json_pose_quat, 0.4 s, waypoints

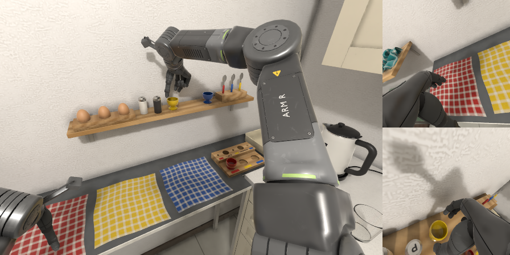R 565 -538 379, 25 7 -97, 26 -96 0, 65, tips 15 7 125, 24 87 126, 6 87 125, -10 40 66, -22 39 59. L 513 -16 135, 0 0 -100, -100 0 0, 96, tips 15 12 123, 21 -106 124, 4 -106 125, -13 -107 122, -28 -104 102. Base. Head -49 30. Camera 54 -70 603, 57 -65 -50, -75 -66 0
{"right": {"position": [0.565, -0.538, 0.379], "rotation": [0.018, -0.983, -0.132, -0.130], "gripper": 0.065, "thumb": [0.015, 0.007, 0.125], "index": [0.024, 0.087, 0.126], "middle": [0.006, 0.087, 0.125], "ring": [-0.010, 0.040, 0.066], "little": [-0.022, 0.039, 0.059]}, "left": {"position": [0.513, -0.016, 0.135], "rotation": [0.000, 0.708, -0.707, -0.001], "gripper": 0.096, "thumb": [0.015, 0.012, 0.123], "index": [0.021, -0.106, 0.124], "middle": [0.004, -0.106, 0.125], "ring": [-0.013, -0.107, 0.122], "little": [-0.028, -0.104, 0.102]}, "base": [0.000, 0.000, 0.000], "head": [-0.851, 0.519]}

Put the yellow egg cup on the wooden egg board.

{"right": {"position": [0.567, -0.540, 0.339], "rotation": [0.016, -0.982, -0.131, -0.132], "little": [-0.021, 0.039, 0.059]}, "left": {"position": [0.513, -0.017, 0.135]}}
